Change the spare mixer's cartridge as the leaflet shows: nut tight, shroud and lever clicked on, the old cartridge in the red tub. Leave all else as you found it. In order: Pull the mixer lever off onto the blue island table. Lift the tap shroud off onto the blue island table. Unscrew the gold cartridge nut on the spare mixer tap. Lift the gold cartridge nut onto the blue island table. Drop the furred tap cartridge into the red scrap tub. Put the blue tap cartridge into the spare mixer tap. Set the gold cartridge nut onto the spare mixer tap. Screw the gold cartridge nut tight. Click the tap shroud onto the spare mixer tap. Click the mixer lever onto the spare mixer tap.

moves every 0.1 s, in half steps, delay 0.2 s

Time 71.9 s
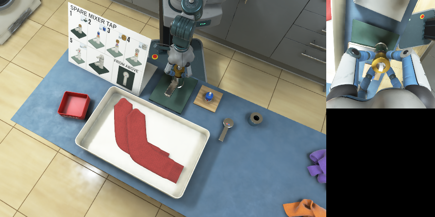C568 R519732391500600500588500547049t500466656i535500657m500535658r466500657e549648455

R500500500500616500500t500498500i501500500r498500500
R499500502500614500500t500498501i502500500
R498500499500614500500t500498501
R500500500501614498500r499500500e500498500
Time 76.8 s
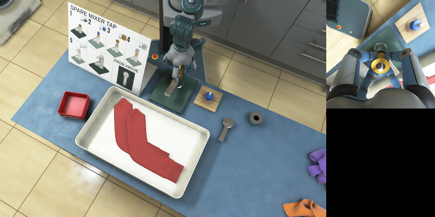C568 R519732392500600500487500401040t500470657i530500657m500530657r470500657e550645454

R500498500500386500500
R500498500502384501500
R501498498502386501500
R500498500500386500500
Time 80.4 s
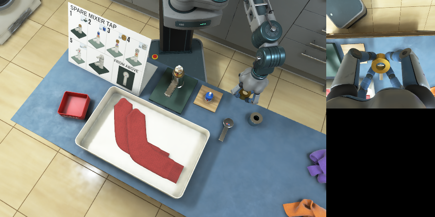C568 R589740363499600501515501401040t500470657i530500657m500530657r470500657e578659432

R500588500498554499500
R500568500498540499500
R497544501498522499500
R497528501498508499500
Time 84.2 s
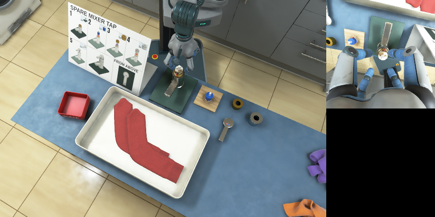C568 R520720392501600498458502591063t500459657i541500657m500541657r459500657e551640456

R500550500502516501500
R502536501
R502520501
hold
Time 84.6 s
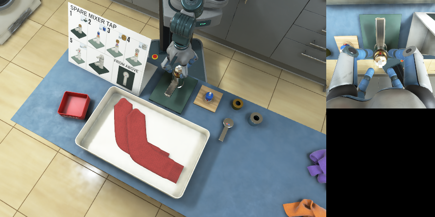C568 R519730392501600500471500596063t500459657i541500657m500541657r459500657e550643453

R500500500
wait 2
Rt500504500i496500500m500495500r505500500
hold
Rt500504500i496500500r505500500
Rt500504500i496500500m500495500r505500500
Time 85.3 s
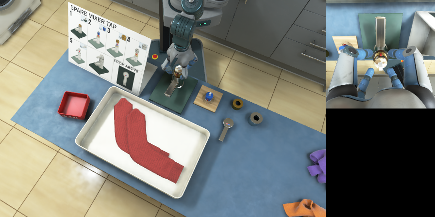C568 R519731392500600500470500595059t500461657i539500657m500539657r461500657e550643453

Rt500504500i496500500r505500500
Rt500504500i496500500m500496500r505500500
Rt500504500i496500500m500496500r505500500
Rt500504500i496500500m500496500r505500500
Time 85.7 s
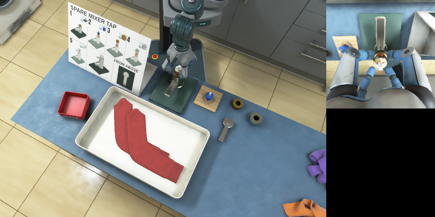C568 R519731392500600500470500595049t500466657i534500657m500534657r467500657e550643453

Rt500504500i496500500m500496500r505500500
Rt500504500i496500500m500496500r505500500
Rt500504500i496500500m500496500r505500500
Rt500504500i496500500m500496500r505500500
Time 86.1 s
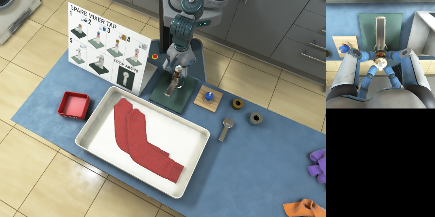C568 R519731392500600500470500595038t500471657i529500657m500529657r473500657e550643453

Rt500504500i496500500m500496500r505500500
Rt500502500i501500500m500496500r500500499
Rt500501500i499500500m500499500r503500499
Rt500507497i488500495m500488495r514500494
Rt500515493i476500489m500478489r525500488
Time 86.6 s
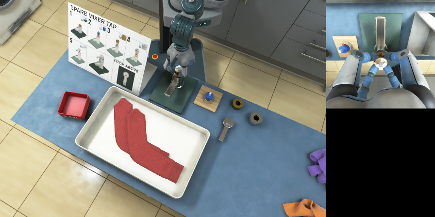C568 R519731392500600500470500595031t500475658i528500657m500525658r476500658e550643453

Rt500519490i470500484m500471484r530500483
R498494499i471500484m500472484
R498482499
R497464498496500502500
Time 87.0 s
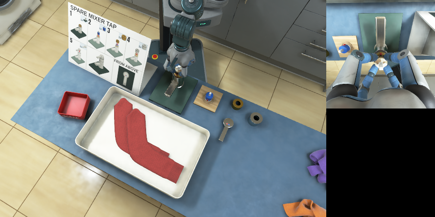C568 R519731392500600500470500595028t500477656i525500657m500523657r478500657e550643453

R492446494493500503500e505492518
R480434484485498504500
R464432471474496507500
R452436461467498509500
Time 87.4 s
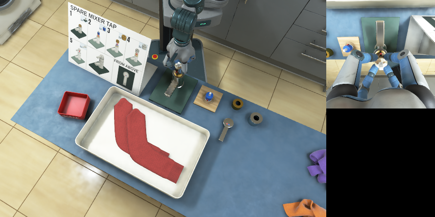C568 R518721390499600495470505595027t500477656i525500657m500523657r478500657e551641456

R447444460464498510500
R442454457462496510500
R432460454461496512500
R417466454466496511500
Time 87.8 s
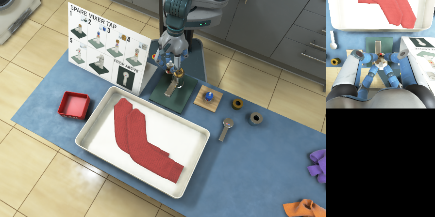C568 R507709381492595470466525591027t500477656i525500657m500523657r478500657e550638461

R405474455472496510500e456516483
R394486460480496508500e443522467
R390496467490496508500e436528455
R389504469497496505500e427532447
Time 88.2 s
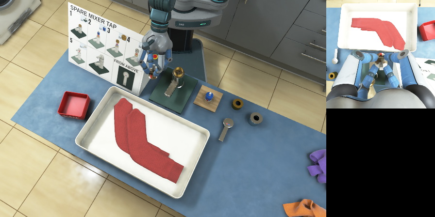C568 R487703372486587452461540583027t500477656i525500657m500523657r478500657e541640458

R390512474502496504500e419538441
R388518480508496503500
R389522483513496502500
R389524483516496501500
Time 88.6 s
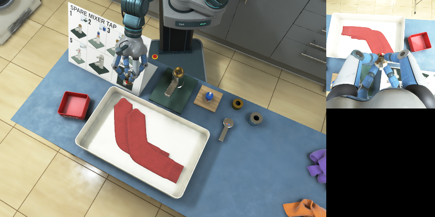C568 R464705367485587453458537583027t500477656i525500657m500523657r478500657e525648445

R387526485516498501500
R389526486517498499500
R388526488517498499500e390542445
R386528486517496499500e384544451
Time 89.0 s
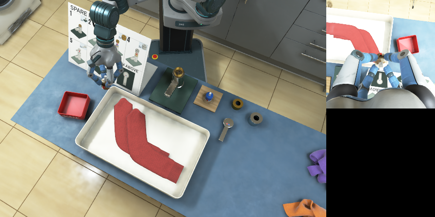C568 R441710364486592465456526586027t500477656i525500657m500523657r478500657e503655432

R387528485516496501500e381542454
R395526488514498500500e384544465
R408524489513498499500e396538476
R417524490512498501500e402540480
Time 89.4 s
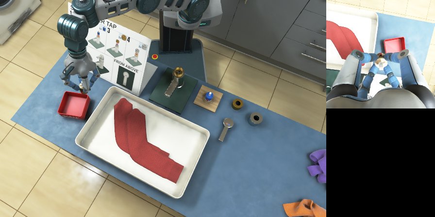C568 R418716361487596477454515587027t500477656i525500657m500523657r478500657e478664422

R430536489509496501500
R439552490509496501500
R451566491506496502500
R467578492504496501500e475562488
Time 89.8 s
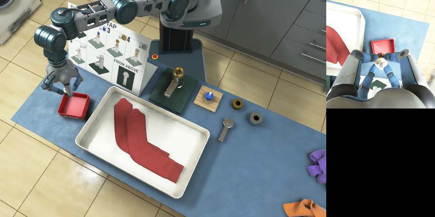C568 R403724360488598485452507587027t500477656i525500657m500523657r478500657e460675419

R480578494502496501500e498538489
R492560494501496503500e509524487
R495538497
R499516497t500517492m501472484
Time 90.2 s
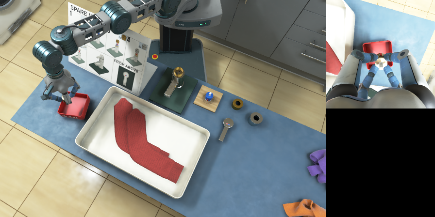C568 R397739360489599487450505586027t500477656i525500657m500523657r478500657e456684418

hold
hold
hold
hold
